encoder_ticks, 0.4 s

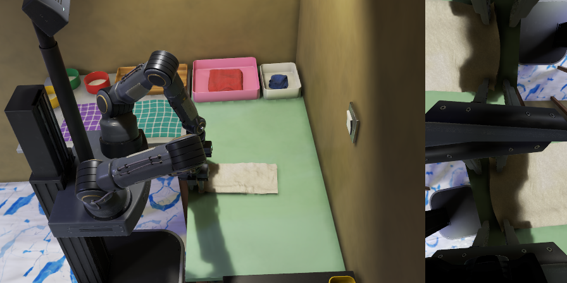R joints -2 63 30 118 -84 38 16, 345 19 23, 4 16 -99, 99 -10 2, 28. L joints -44 61 -42 125 -113 -19 36, 353 133 13, 2 -1 -100, -99 10 -2, 28. Torso joints 537. Base. Camera 498 -1175 1368, -5 73 -68, 100 1 -6
2020,2761,2393,3386,1093,2479,2229,28,1546,2744,1566,3467,763,1831,2458,28,537,0,0,2048

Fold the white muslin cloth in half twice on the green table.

2022,2769,2399,3370,1121,2495,2183,28,1547,2747,1567,3466,762,1829,2459,28,537,0,0,2048
